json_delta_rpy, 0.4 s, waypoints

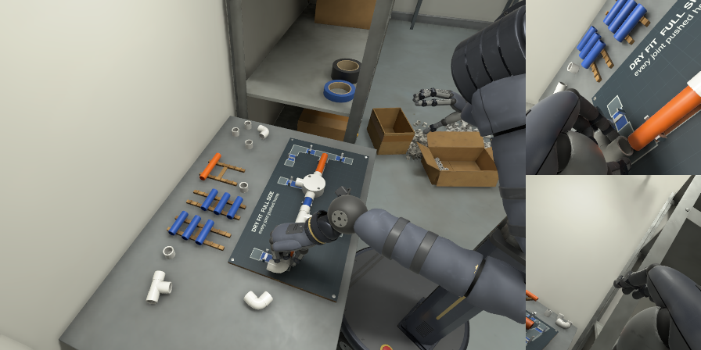R 259 -102 152, 61 61 -50, 36 35 86, 96, tips 15 -12 123, 21 106 124, 4 106 125, -13 107 122, -28 104 102. L 209 473 37, -11 20 -97, -86 -51 0, 11, tips 15 -28 124, 15 -62 125, 7 -45 62, -10 -42 56, -22 -42 51. Camera -36 718 700, 54 -41 -73, -61 -79 -1

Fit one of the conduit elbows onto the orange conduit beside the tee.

{"right": {"position": {"x": -0.2, "y": 0.2, "z": -0.7}, "thumb": {"thumb_x": 0.0, "thumb_y": 0.1, "thumb_z": 0.0}, "index": {"index_x": 0.0, "index_y": -0.1, "index_z": 0.0}, "middle": {"middle_x": 0.0, "middle_y": -0.1, "middle_z": 0.0}, "ring": {"ring_x": 0.0, "ring_y": -0.1, "ring_z": 0.0}, "little": {"little_x": 0.0, "little_y": -0.1, "little_z": 0.0}}, "left": {"position": {"x": 0.0, "y": -1.1, "z": -2.6}, "rotation": {"roll": 0.1, "pitch": 0.0, "yaw": -0.2}, "grip": 0.00, "thumb": {"thumb_x": 0.7, "thumb_y": -16.6, "thumb_z": -5.1}, "index": {"index_x": 2.9, "index_y": 15.9, "index_z": -5.1}, "middle": {"middle_x": 0.0, "middle_y": 0.8, "middle_z": 0.8}, "ring": {"ring_x": -0.2, "ring_y": -0.3, "ring_z": -0.3}, "little": {"little_x": 0.6, "little_y": 0.4, "little_z": 0.3}}}
